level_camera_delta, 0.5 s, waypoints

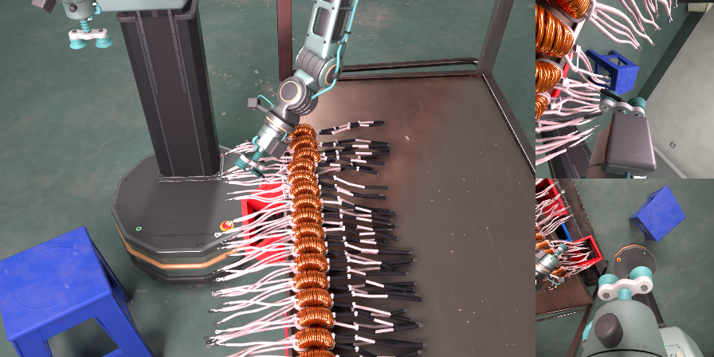R -348 477 849, 0 100 0, -100 0 0, 40. L -78 769 804, -59 69 -42, -63 -72 -29, 40. Camera 847, -3 70 71, 100 4 0

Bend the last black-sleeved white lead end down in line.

R500500500 L505505499513504477500
